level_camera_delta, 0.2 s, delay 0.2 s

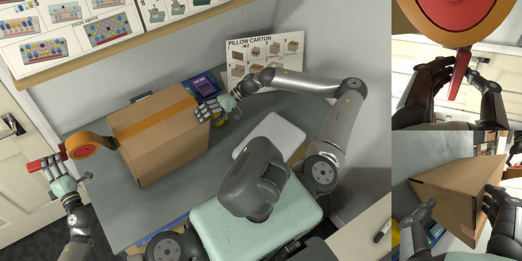R 54 1029 742, -73 61 -32, -55 -79 -26, 93, tips 0 -52 146, 23 60 145, 0 59 146, -23 59 146. L -490 942 503, -54 -13 84, -5 99 12, 16, tips 0 20 145, 23 -10 144, 0 -14 146, -23 -17 147. Camera 1258, 0 83 56, 100 -1 0

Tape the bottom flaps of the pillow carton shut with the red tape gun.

R500507499500500497485t500500500i500493501m500492501r500494501 L505522504504499494485t500477490i500509497m500511496r500513496
